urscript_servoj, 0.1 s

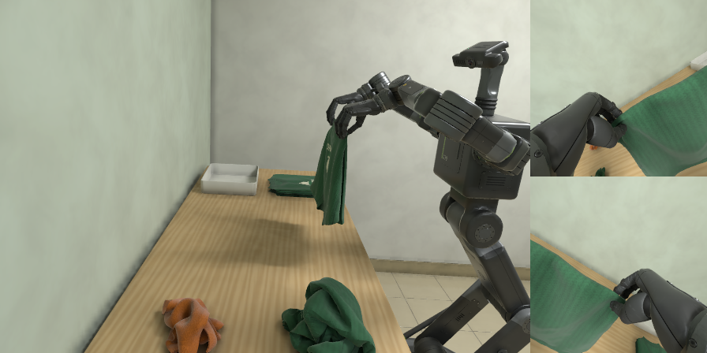R joints 115 55 -86 127 65 -80 77, 450 -164 448, 31 10 -94, 95 -1 31, 2, tips 19 42 123, 25 59 126, 5 59 127, -13 51 122, -28 52 109. L joints 116 36 -86 121 63 -86 88, 452 62 448, 30 -10 -95, -95 0 -30, 1, tips 19 -43 122, 23 -61 126, 3 -58 125, -13 -53 122, -28 -53 109. Torso joints 364. Base. Camera 669 1338 678, 2 -96 -29, -100 -4 5
servoj([2.0156, 0.9546, -1.4954, 2.2119, 1.1380, -1.3948, 1.3375]) # right
rq_move(251) # right
set_thumb([0.019, 0.042, 0.123]) # right
set_index([0.025, 0.059, 0.126]) # right
set_middle([0.005, 0.059, 0.127]) # right
set_ring([-0.013, 0.051, 0.122]) # right
set_little([-0.028, 0.052, 0.109]) # right
servoj([2.0166, 0.6219, -1.5031, 2.1179, 1.0977, -1.4992, 1.5383]) # left
rq_move(252) # left
set_thumb([0.019, -0.043, 0.122]) # left
set_index([0.023, -0.061, 0.126]) # left
set_middle([0.003, -0.058, 0.125]) # left
set_ring([-0.013, -0.053, 0.122]) # left
set_little([-0.028, -0.053, 0.109]) # left
set_torso([0.364])
set_base([0.000, 0.000, 0.0000])

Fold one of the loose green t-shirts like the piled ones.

rq_move(255) # right
set_thumb([0.020, 0.074, 0.104]) # right
set_index([0.019, 0.035, 0.115]) # right
set_middle([0.005, 0.045, 0.120]) # right
set_ring([-0.013, 0.050, 0.122]) # right
rq_move(255) # left
set_thumb([0.020, -0.073, 0.105]) # left
set_index([0.019, -0.037, 0.116]) # left
set_middle([0.004, -0.046, 0.120]) # left
set_ring([-0.013, -0.052, 0.122]) # left
set_base([0.000, 0.000, -0.0001])
